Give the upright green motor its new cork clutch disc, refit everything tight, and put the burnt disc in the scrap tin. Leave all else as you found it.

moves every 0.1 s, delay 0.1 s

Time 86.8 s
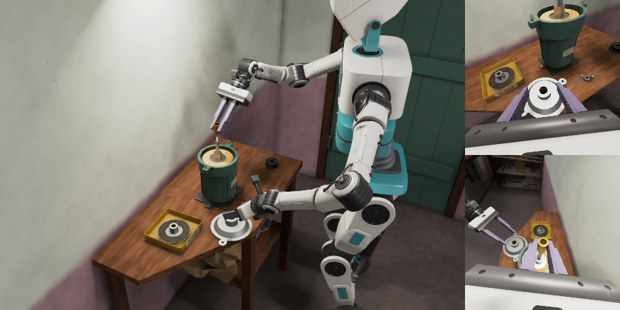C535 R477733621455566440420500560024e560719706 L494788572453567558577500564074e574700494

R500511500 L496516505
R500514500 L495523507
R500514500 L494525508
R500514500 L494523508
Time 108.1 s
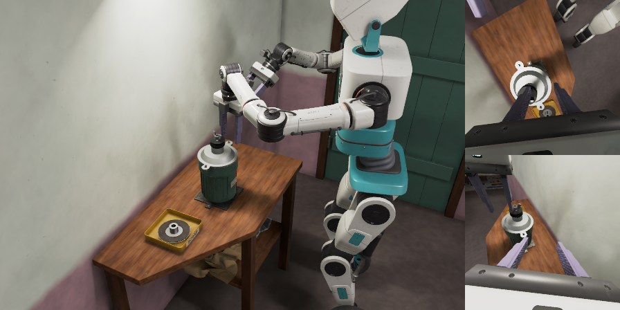C535 R498733673434564460448500585076e596722742 L491741617499600500573501432060e523683551

L478501480500497499500
L471501490499497500500
L474500506499497500500
L484500520499497500500
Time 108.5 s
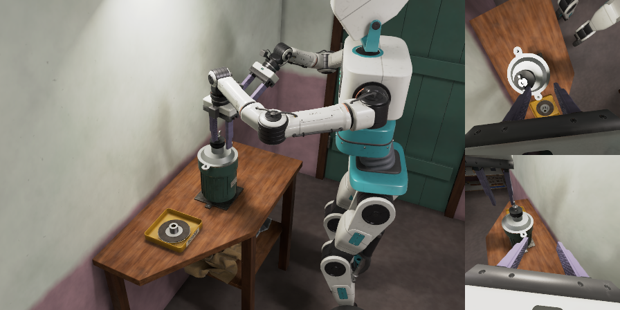C535 R498733673434564460448500585076e596722743 L482741611500600500576500435060e524683548

L496500528500497501500
L510500530
L521500524500498501500
L529500514500497501500
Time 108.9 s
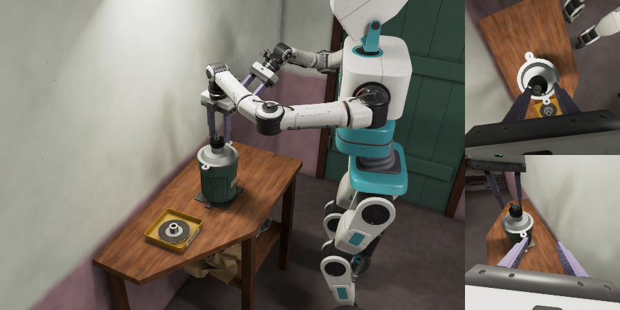C535 R498733673434564460448500585076e596722742 L482741622500600500578500438060e522682558

L528501498
L520501482501498499500
L507500474500497499500
L492500470500497499500
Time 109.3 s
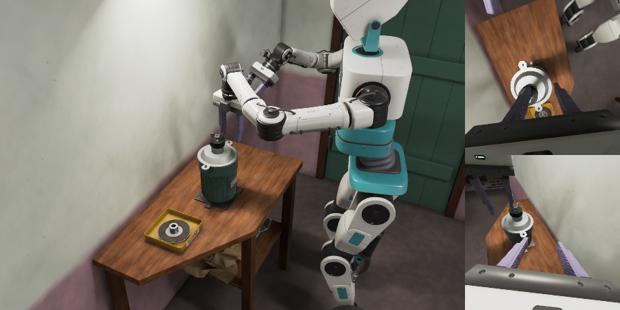C535 R498733673434564460448500585076e596722743 L492741619499600500581501441061e523684553

L481500476500497499500
L473501485
L473500501500497500500
L480500517
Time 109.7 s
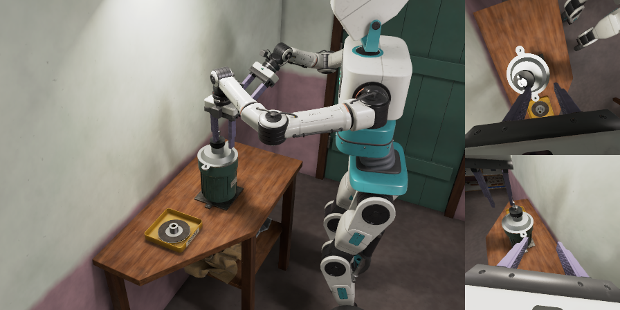C535 R498733673434564460448500585076e596722742 L483741611500600501583500444060e524684547

L491500527499497501500
L505500531499497501500
L518500527500497501500
L528500518
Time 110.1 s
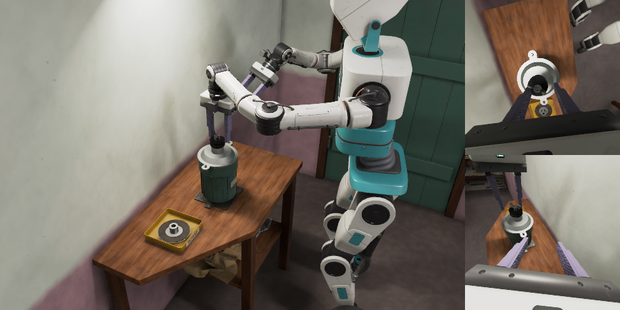C535 R498733673434564460448500585076e596722742 L482741622500600499586500448060e522682559

L524500508501499500500
L512500502
hold
hold
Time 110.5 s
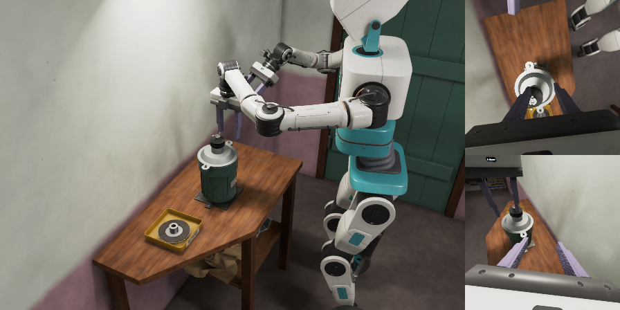C535 R498733673434564460448500585076e596722742 L489741625499600500586501449061e522683558

hold
L507500489500499500500
L511501478500498500500
L503501470500497500500
L491500469499497499500
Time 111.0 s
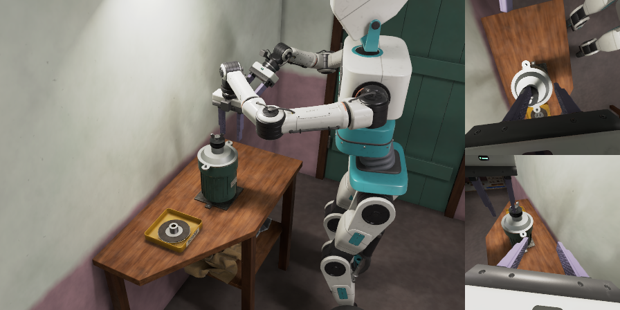C535 R498733673434564460448500585076e596722743 L492741620499600501587501451061e523684550

L480500477499497499500
L473501488500497500500
L476500505500497500500
L482500519499497501500
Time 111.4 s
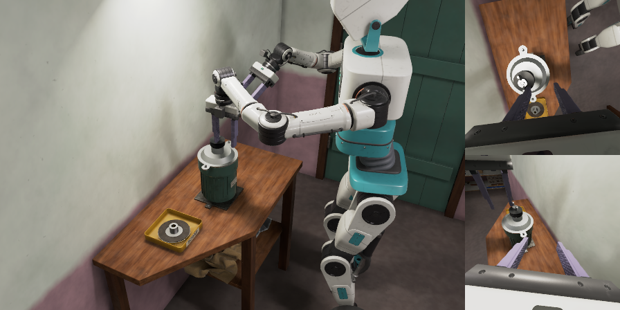C535 R498733673434564460448500585076e596722742 L485741612500600501589500454060e524684548

L494500529499497501500
L507500532500497501500
L519500527501498501500
L527500516501498500500
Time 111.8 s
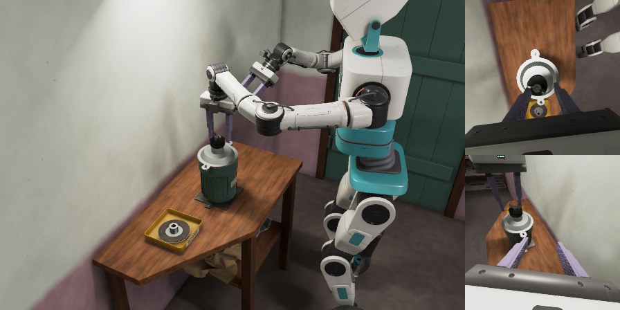C535 R498733673434564460448500585076e596722742 L483742623500600500591500459060e522683560

L526500499500498500500
L520500484500498500500
L509500473500497499500
L496501468500497499500
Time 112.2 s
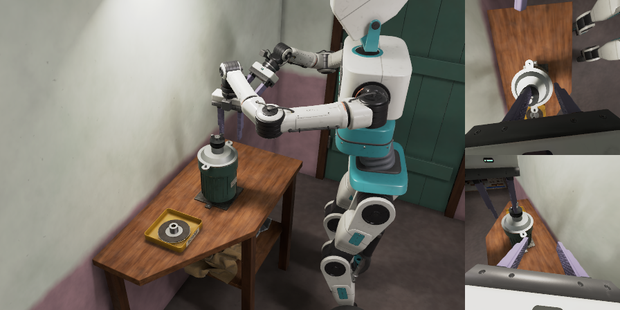C535 R498733673434564460448500585076e596722743 L492741622499600500592501462061e523684552

L484501474500497499500
L475501484500497500500
L474500501500498500500
L479500515499498500500
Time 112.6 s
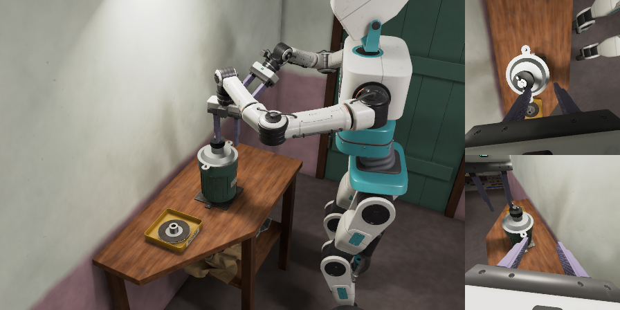C535 R498733673434564460448500585076e596722742 L486742613500600501594500465060e524684548

L489500526499497501500
L501500533500497501500
L515500529
L521500520
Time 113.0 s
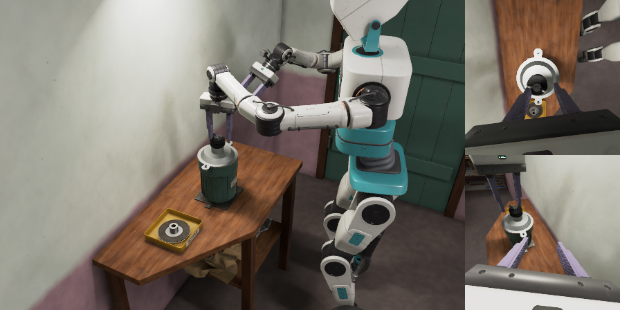C535 R498733673434564460448500585076e596722742 L481742622500600499595500469060e522683560

L500500506
L477501496
L477503490
L489505488
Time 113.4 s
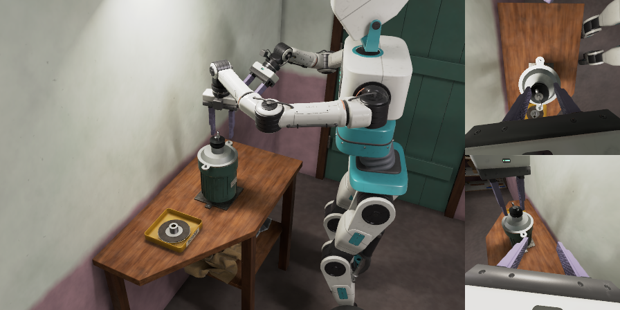C535 R498733673434564460448500585076e596722742 L481742626500600500595500469060e522683564

L497504491
hold
hold
hold
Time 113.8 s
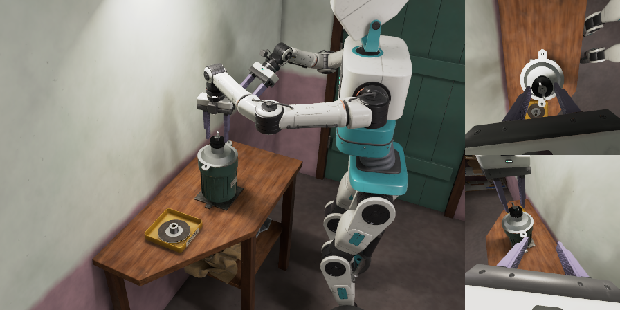C535 R498733673434564460448500585076e596722742 L478744623500600500595500469060e522683562

hold
L500500500500500500460
L500500500500500500460
L500500500500500500460
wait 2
L500500500500500500460
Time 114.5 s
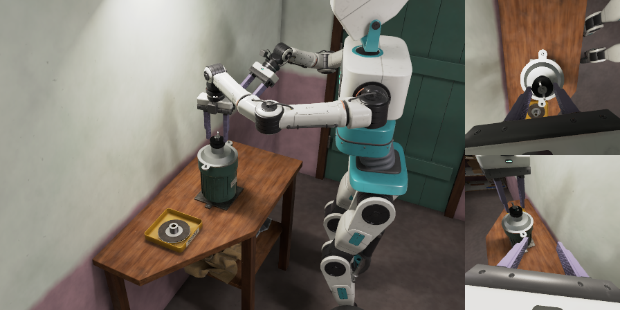C535 R498733673434564460448500585076e596722742 L478744623500600500595500469046e522683562

L500500500500500500476
hold
L500500500500503500500
L500500500500519500500
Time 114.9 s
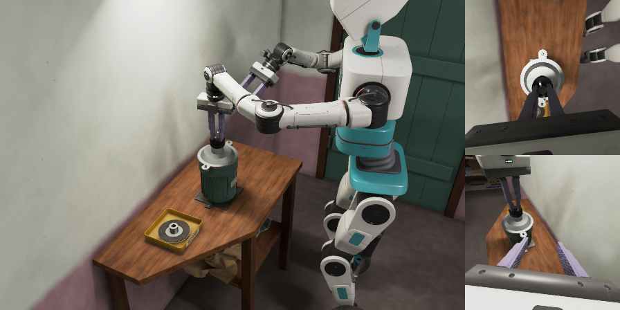C535 R498733673434564460448500585076e596722742 L478744623500600500595500468022e522683562

L500500500500535500500
L500500500500543500500
L500500500500544500500
L501500500500544500500
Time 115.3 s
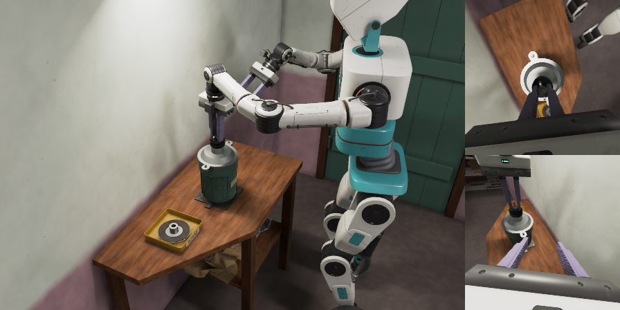C535 R498733673434564460448500585076e596722742 L478744623500600500566500425022e522683562

L501500500500543500500
L500500500500534500500
L500500500500524500500
L500500500500515500500
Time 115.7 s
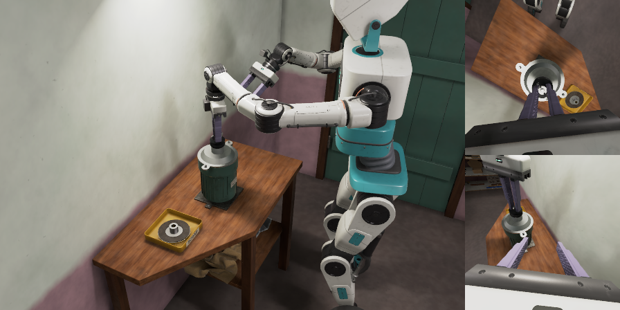C535 R498733673434564460448500585076e596722742 L478744623500600500516500401021e522682561

L500500500500509500500
L500500500500507500500
L500500500500506500500
L500500500500506500500
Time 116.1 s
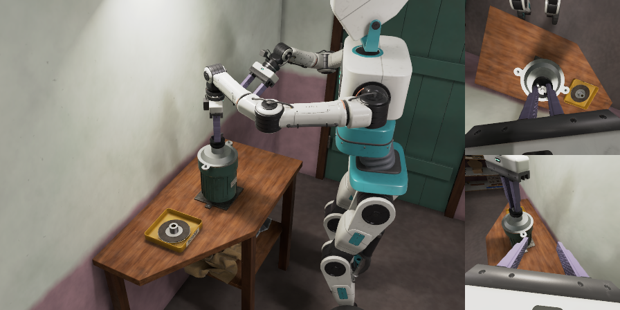C535 R498733673434564460448500585076e596722742 L478744623500600500504500400021e522682561

L500500500500506500500
L500500500500506500500
L500500500500506500500
L500500500500506500500
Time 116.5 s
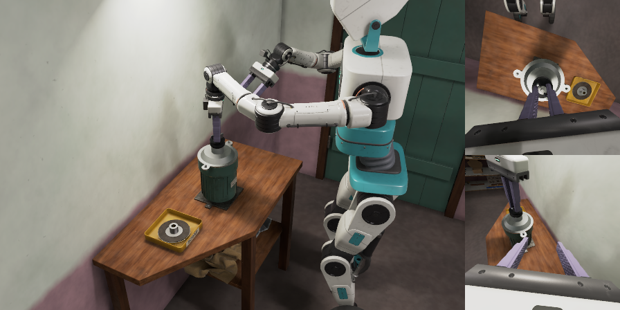C535 R498733673434564460448500585076e596722742 L478744623500600500497500400021e522682562

L500500500500506500500
L500500500500506500500
L500500500500507500500
L500500500500511500500
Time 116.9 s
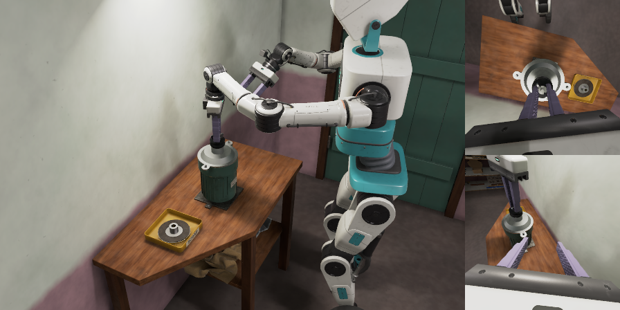C535 R498733673434564460448500585076e596722742 L478744623500600500490500401021e522682562

L501500500500514500500
L501500500500512500500
L500500500500508500500
L500500500500500500500
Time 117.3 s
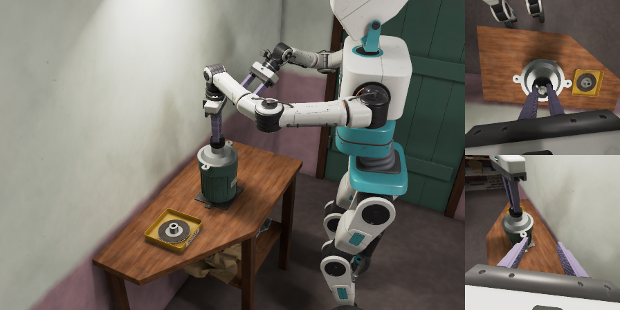C535 R498733673434564460448500585076e596722742 L478744623500600500476500403022e522682562

hold
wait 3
L500500500500500500540
hold
hold
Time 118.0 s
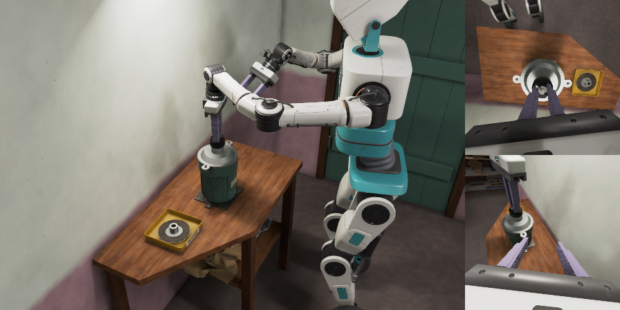C535 R498733673434564460448500585076e596722742 L478744623500600500476500403022e522682562

hold
hold
hold
hold
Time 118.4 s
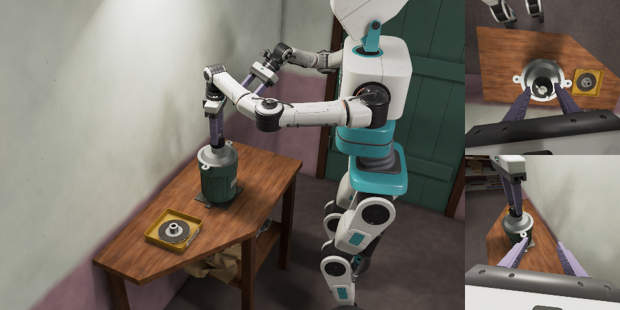C535 R498733673434564460448500585076e596722742 L478744623500600500476500403062e522682562

L500493500
L500485499
L503477495500498498500
L507472488500496495500
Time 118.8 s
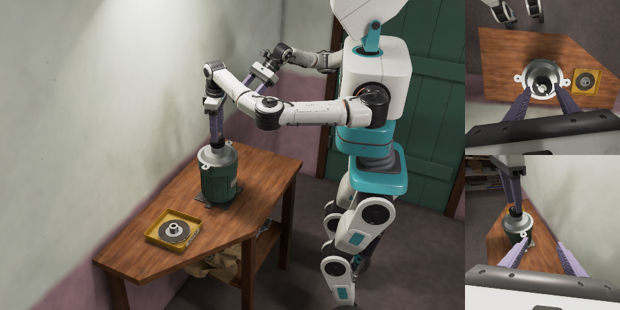C535 R498733673434564460448500585076e596722742 L479738622501600500477501403062e522679561

L513477479500493491500
L517486471500490487500
L519492468500488486500e503496477
L520493467500488486500e505491473
